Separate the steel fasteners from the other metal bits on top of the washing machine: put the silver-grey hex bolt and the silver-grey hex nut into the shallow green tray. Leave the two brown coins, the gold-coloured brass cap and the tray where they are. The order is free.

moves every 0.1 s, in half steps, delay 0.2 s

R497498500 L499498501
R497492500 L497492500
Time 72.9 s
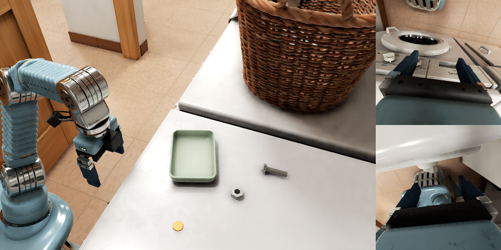C546 R411665274500600500460500408094e335621295 L450652367499600500539501592094e393624413

R499478501e501482501 L497478500e501482499
R499466501e501468501 L499466499e500468500
R499464501e501460501 L500464500e500460500
R499476499e501476501 L499476501e500476500
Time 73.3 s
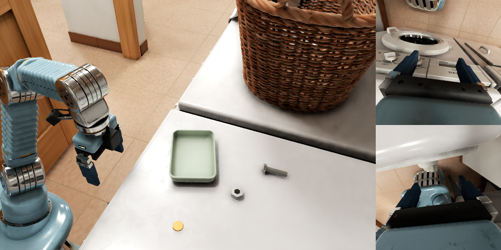C546 R411662274500600500460500408094e335618295 L450649367499600499539501592094e393621413

hold
hold
hold
hold
L499474499498500493460
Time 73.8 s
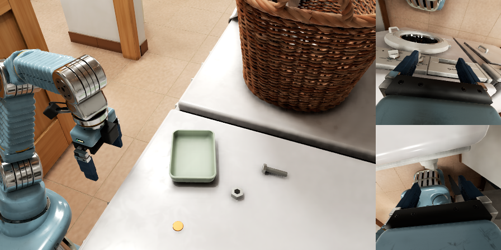C546 R411659273500600500460500408094e335615295 L450646367499600500539501592094e393618413

L501448499494500486460
L504424498490498475460
L510414498486496468470
L522416491486494462500
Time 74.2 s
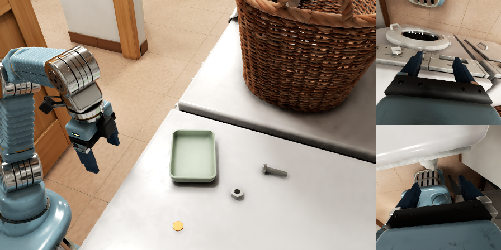C546 R411659273500600500460500408094e335615295 L451638367508600496539501592061e392617413

L538428486486494462500
R499498501 L551448479487492461500
L558462478487492461500
L563476476488490459500
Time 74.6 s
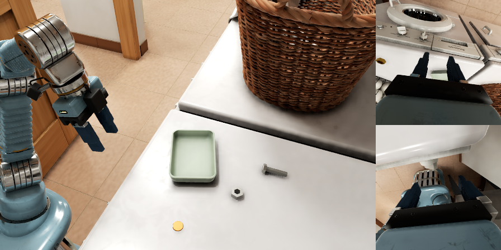C546 R411659273500600500460500408094e335615295 L459623363535593487534501594046e390617413

L567484474488490459500
L569492471488490459500
L574498470488490459500
L582502467490488461500
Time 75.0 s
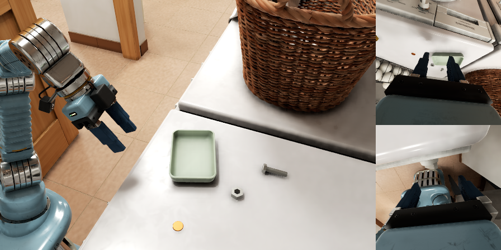C546 R411659274500600500460500408094e335615295 L473621358559579483528500596046e389617414

L590504463491486465500
L600506459495484476500
L607508457498484487500
L613510457498484496500
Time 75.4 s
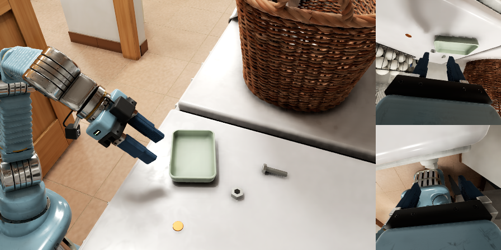C546 R411659274501600500460500408094e335615295 L488622352574566486519500598046e392617410

L611510458500484497500
L600510461500488497500
L583508468501492496500
L561504477500496494500
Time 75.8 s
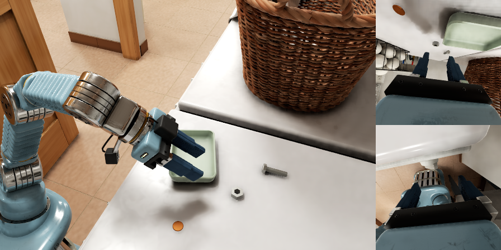C546 R411659273501600500460500408094e335615295 L509624343576565493509500600046e408625389

L542502484500498494500
L524500492
L513500495500500497500
L504498498500500497500
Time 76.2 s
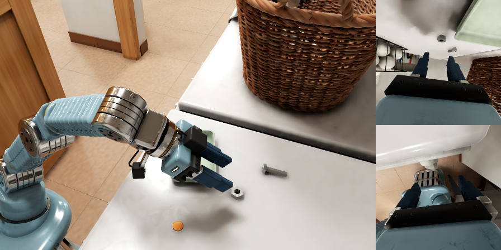C546 R411659273501600500460500408094e335615295 L519625340577563494508500600046e418635377

hold
hold
hold
hold
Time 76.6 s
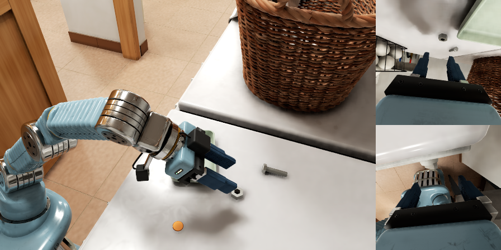C546 R411659273500600500460500408094e335615295 L519625339578562494508500600046e418635377

L499498501
L504506501
L516522504
L526538507500502503500
L529550507500502506500
L524550506499502507500
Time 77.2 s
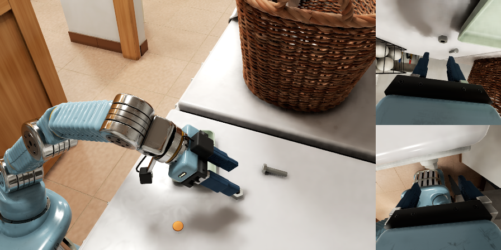C546 R411659273500600500460500408094e335615295 L522629340578563494508500600046e419635379

L514542502
L509528502
L501516501
L501510501
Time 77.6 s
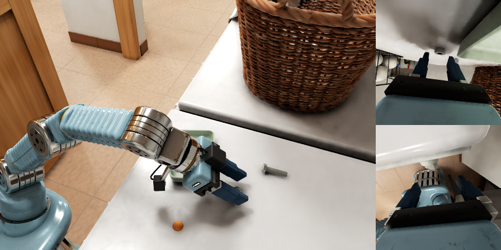C546 R411659274500600500460500408094e335615295 L526638340576565493508500600046e420635381

hold
hold
hold
hold
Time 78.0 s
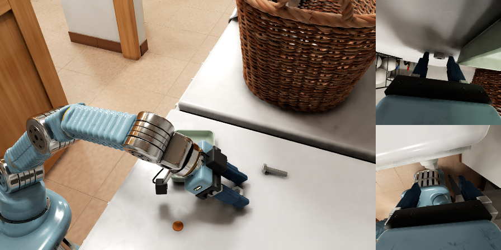C546 R411659274500600500460500408094e335615295 L526640340576565493509500600046e420634382

hold
L496494502
hold
L496494502
hold
hold
L497496500500500500467
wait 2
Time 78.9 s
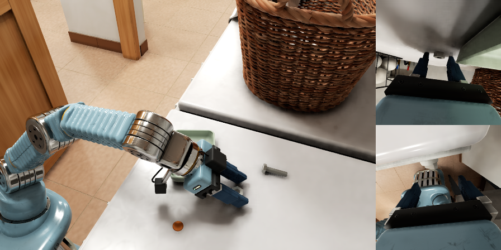C546 R411659273500600500460500408094e335615295 L526639340576565493509500600045e420634382

hold
hold
hold
L497490503500500500490
L492476503
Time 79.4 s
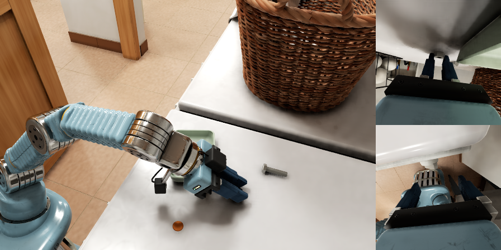C546 R411659273500600500460500408094e335615295 L526639340576565493508500600022e420634382

L483458509
L467444518
L451442536
L434454554501500501500
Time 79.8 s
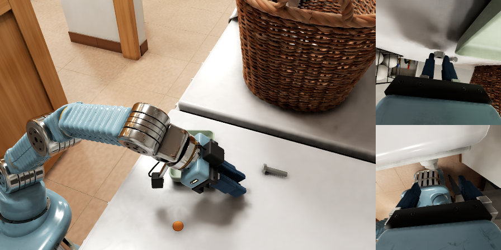C546 R411659273500600500460500408094e335615295 L523633342575565493509500600022e419634381

L431474564
L433490561
L444500552
L458502540
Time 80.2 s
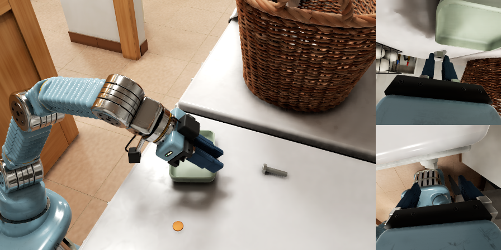C546 R411659274500600500460500408094e335615295 L511627353575565494509500600022e406623396

L473502527
L484500515
L489500509
hold
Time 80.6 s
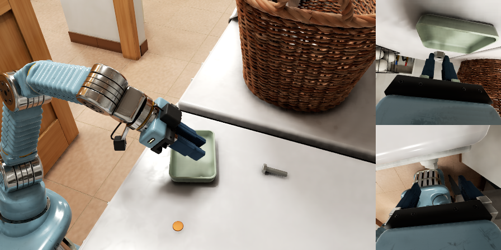C546 R411659274500600500460500408094e335615295 L505628359575566494509500600022e400620404

hold
hold
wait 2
L504514498
L508530497
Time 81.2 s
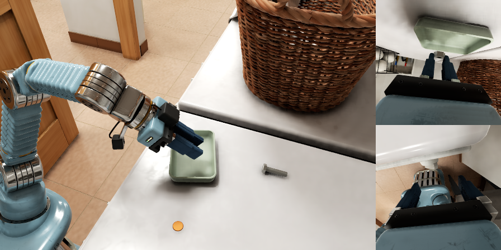C546 R411659274500600500460500408094e335615295 L505628359575566494508500600022e400620405

L510540498
L504536501
L501528501
L500518500
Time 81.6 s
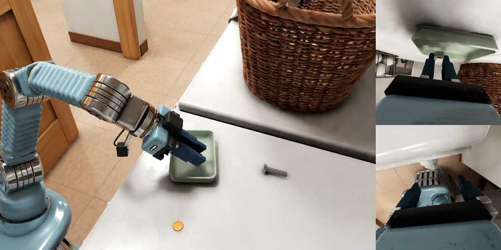C546 R411659274500600500460500408094e335615295 L506635359575566494508500600022e399620406

hold
L499500501499500499514
L499498501499500499512
hold
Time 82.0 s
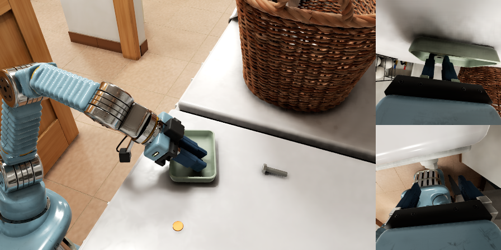C546 R411659274500600500460500408094e335615295 L507638359575566494508500600026e399619407

hold
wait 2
L494476500
L492452500503502500500
L494428500514510497500
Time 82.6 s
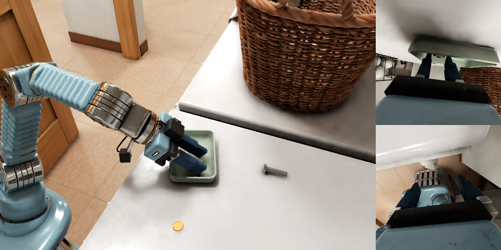C546 R411659274500600500460500408094e335615295 L507637359575566494508500600034e399619407

L503424500528522493506
L517438496549540491500
L528458496567552488500
L534478496577558487500
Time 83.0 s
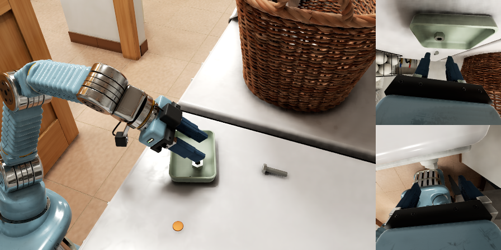C546 R411659274500600500460500408094e335615295 L507624359577564494522482596040e402621403

L534486496579560488500
L534492496580560489500
L532496494580558489500
L531500496580558489500
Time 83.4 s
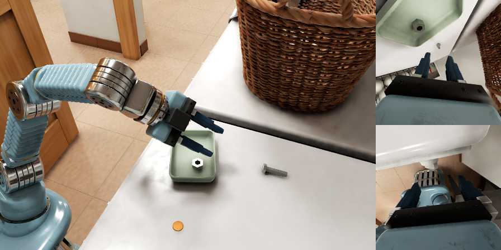C546 R411659274500600500460500408094e335615295 L514621358579561495552437558040e408624398

L530502497582558491500
L531504496583558489500
L529504494583556489500
L528504496585554491500
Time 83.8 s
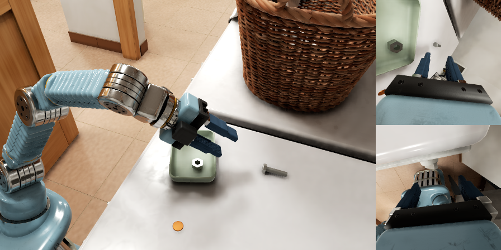C546 R411659274500600500460500408094e335615295 L521622357582558496557418494040e412626395

L528504496585554491500
L531506496585554491500
L532506497585552491500
L537506496586550492500
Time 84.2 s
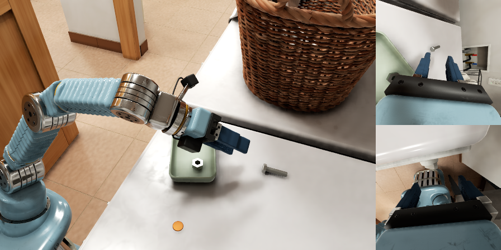C546 R411659274500600500460500408094e335615295 L527624356584554497538437433040e416629393

L537506496583550492500
L536508493576544494500
L534506496562536492500
L532506494538522494500
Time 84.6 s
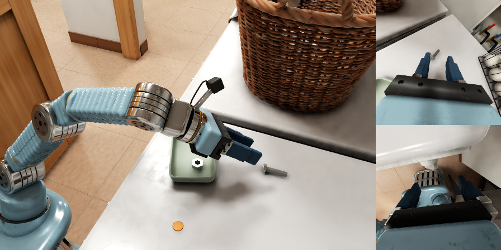C546 R411659274500600500460500408094e335615295 L534626355586551498507483402040e422634389

L528504499515508495500
L520502499
L510500498
hold
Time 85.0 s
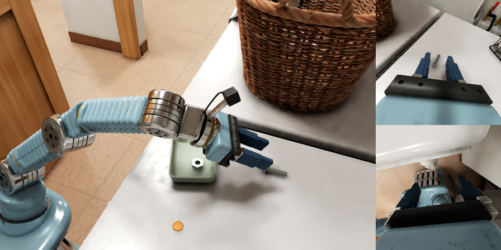C546 R411659273500600500460500408094e335615295 L540628354587549498498501400040e427641384

L500498500
L499496501
hold
hold
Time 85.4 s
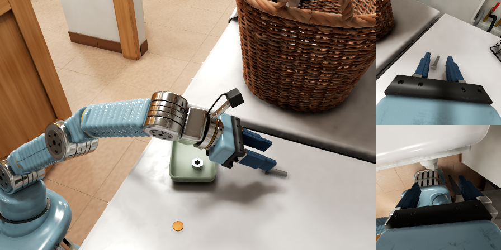C546 R411659274500600500460500408094e335615295 L541628354587549498498500400040e428642382

hold
L507510501
L518524501
L526538502500502500500
L523540502
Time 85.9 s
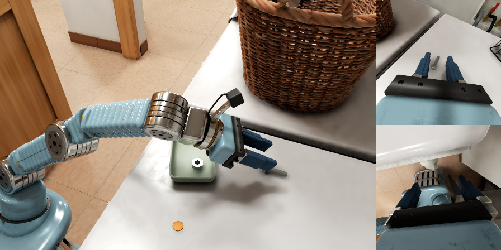C546 R411659274500600500460500408094e335615295 L542630353587549498498500400040e429643382

L516532504499502501500
L511528499500500503500
L506518500
L501510499
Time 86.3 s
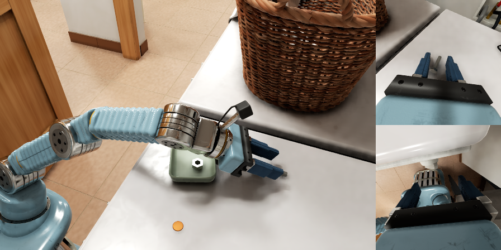C546 R411659274500600500460500408094e335615295 L546637354587549497497500400040e430644385

L500502503
hold
hold
L497496500
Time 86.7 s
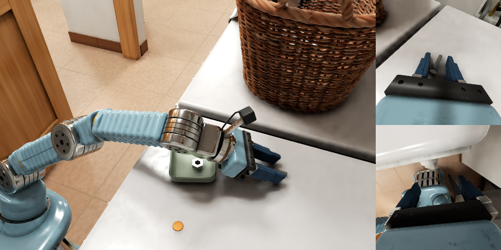C546 R411659274500600500460500408094e335615295 L547639353587550498497500400040e431644385

hold
hold
L497496500500500500460
hold
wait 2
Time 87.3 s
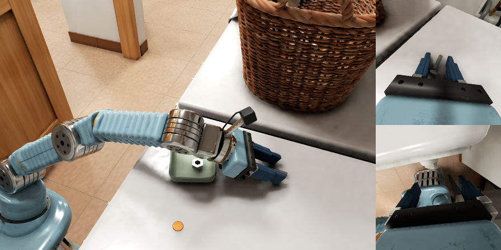C546 R411659274500600500460500408094e335615295 L547639353587550498497500400022e431645384

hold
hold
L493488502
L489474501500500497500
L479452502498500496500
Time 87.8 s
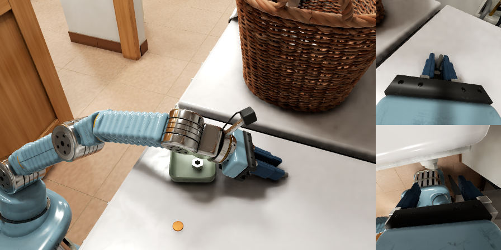C546 R411659274500600500460500408094e335615295 L547639353587550498497500400021e431645384

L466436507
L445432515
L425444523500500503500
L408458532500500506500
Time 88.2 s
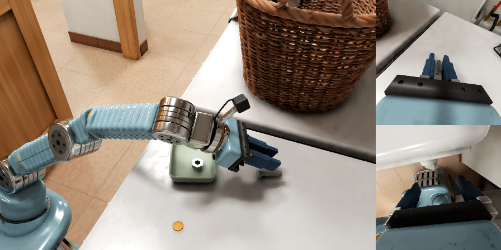C546 R411659273500600500460500408094e335615295 L542629354587548497497500400021e427641385

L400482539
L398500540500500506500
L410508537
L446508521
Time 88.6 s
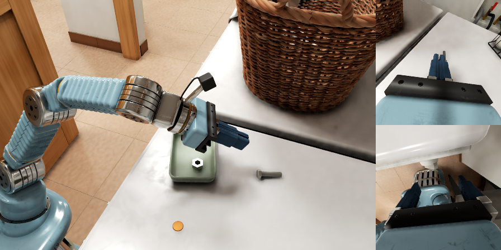C546 R411659274500600500460500408094e335615295 L523624361586550498497500400000e410624403

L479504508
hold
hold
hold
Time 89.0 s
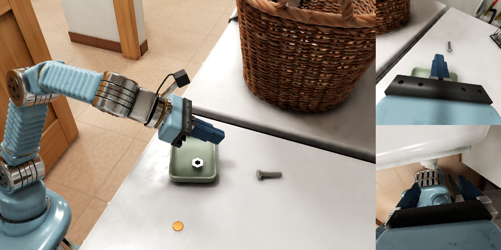C546 R411659274500600500460500408094e335615295 L517625364586551498497500400000e403621408

L511498491500500500540
L525500479500498503500
L544504464500496506500
L555506455500496508500
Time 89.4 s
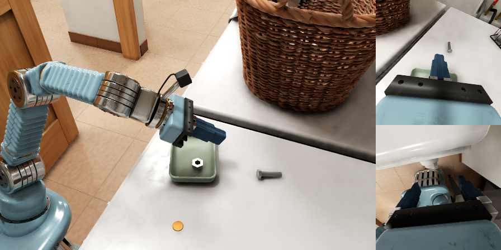C546 R411659274500600500460500408094e335615295 L519626363585552498498500400013e406623405

L556506456500496508500
L548506462500496506500
L534502472
L523500481
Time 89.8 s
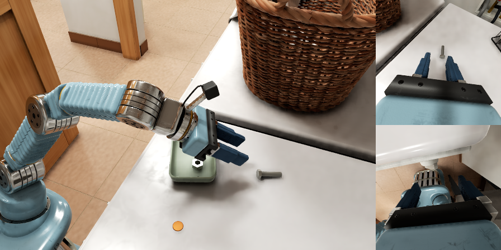C546 R411659274501600500460500408094e335615295 L529627354582557500501500400040e420633389

L512498490
hold
L500496500
hold
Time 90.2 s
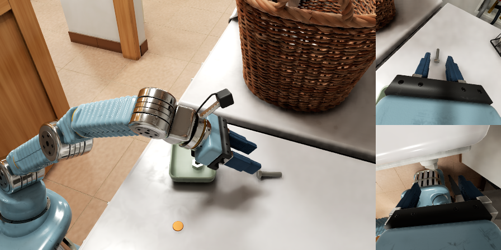C546 R411659273500600500460500408094e335615295 L532628351582557501501500400040e426641380

L500498500
hold
hold
hold
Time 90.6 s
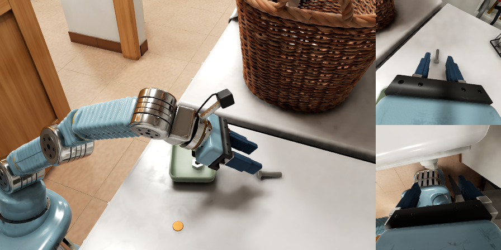C546 R411659273500600500460500408094e335615295 L533628351582557501501500400040e426642379

L510508501500498497500
L523522502
L528536502
L526540502
L517534502499500501500
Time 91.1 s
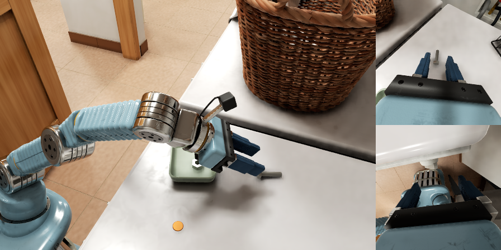C546 R411659273500600500460500408094e335615295 L536631351583556502502500400040e427643380

L511530502
L504520501500500503500
L501512501
hold
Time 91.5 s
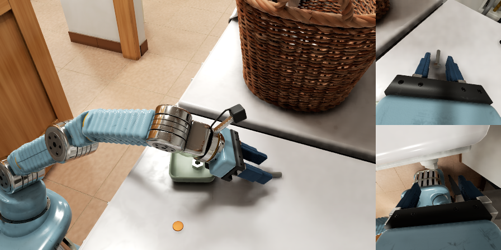C546 R411659274500600500460500408094e335615295 L540639351582557502502500400040e428642383

hold
hold
L497498500500500500460
hold
hold
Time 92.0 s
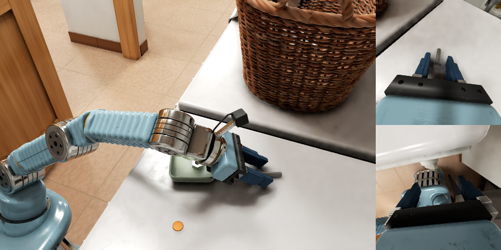C546 R411659274500600500460500408094e335615295 L540639351582557502502500400040e428642383

L497496503
hold
hold
L497494500
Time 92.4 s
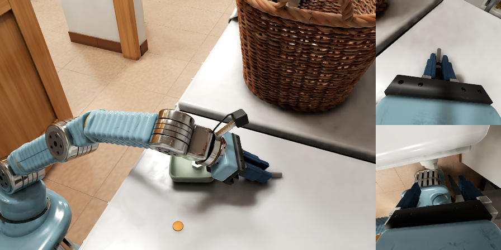C546 R411659274500600500460500408094e335615295 L540640352582557502502500400016e428642383

L494482500500500497500
L489466501500500494500
L475444504500500494500
L461432510
